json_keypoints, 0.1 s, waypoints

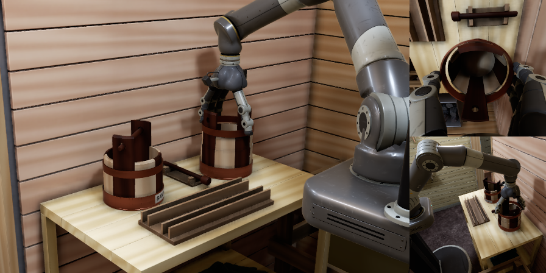R 663 -202 160, 0 0 -100, 99 -13 0, 152, tips 0 -92 175, 30 81 179, 0 87 178, -30 81 179. Base. Camera -373 1008 630, 65 -69 -31, -73 -69 2
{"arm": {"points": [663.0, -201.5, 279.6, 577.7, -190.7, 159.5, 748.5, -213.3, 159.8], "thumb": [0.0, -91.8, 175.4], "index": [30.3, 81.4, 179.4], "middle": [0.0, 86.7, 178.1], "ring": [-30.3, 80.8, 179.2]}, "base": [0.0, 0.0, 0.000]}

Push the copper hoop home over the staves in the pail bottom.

{"arm": {"points": [662.9, -202.2, 275.3, 583.4, -192.3, 155.1, 743.1, -211.8, 155.5], "thumb": [0.0, -60.4, 183.5], "index": [30.3, 65.2, 182.8], "middle": [0.0, 62.1, 184.0], "ring": [-30.3, 63.9, 182.8]}, "base": [0.7, 0.0, 0.000]}
